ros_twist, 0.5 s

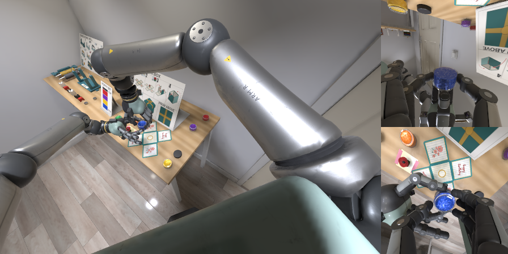R 588 75 189, 0 1 -100, -27 -96 -1, 46, tips 0 -32 145, 23 22 145, 0 32 147, -23 22 145. L 589 82 166, -26 -96 0, 96 -26 0, 40, tips 0 31 144, 23 -85 142, 0 -27 146, -23 -84 142. Base. Camera 130 -22 655, 60 -20 -78, -32 -95 0

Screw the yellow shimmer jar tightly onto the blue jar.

right_twist: {linear: {x: -0.192, y: -0.084, z: 0.026}, angular: {x: 0.00, y: 0.01, z: -0.57}}
right_gripper: {position: 0.080}
right_thumb: {thumb_x: 0.000, thumb_y: -0.039, thumb_z: 0.000}
right_index: {index_x: 0.000, index_y: 0.048, index_z: 0.002}
right_middle: {middle_x: 0.000, middle_y: 0.035, middle_z: -0.003}
right_ring: {ring_x: 0.000, ring_y: 0.047, ring_z: 0.002}
left_twist: {linear: {x: -0.001, y: -0.001, z: 0.001}, angular: {x: 0.00, y: 0.00, z: 0.00}}
left_gripper: {position: 0.025}
left_thumb: {thumb_x: 0.000, thumb_y: 0.000, thumb_z: 0.000}
left_index: {index_x: 0.000, index_y: 0.008, index_z: 0.004}
left_middle: {middle_x: 0.000, middle_y: 0.000, middle_z: 0.000}
left_ring: {ring_x: 0.000, ring_y: 0.006, ring_z: 0.003}
cmd_vel: {linear: {x: 0.000, y: 0.000}, angular: {z: 0.000}}
